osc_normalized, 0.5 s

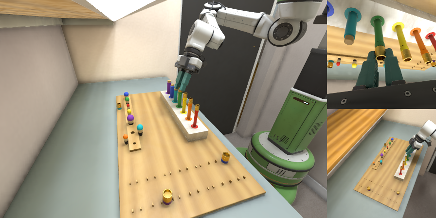R 803 2 1062, 40 23 -89, -50 87 0, 17. Camera 1030 531 1293, -24 -83 -51, -96 28 1

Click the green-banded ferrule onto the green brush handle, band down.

[0.004, 0.001, -0.015, 0.000, 0.000, 0.000, 0.33]
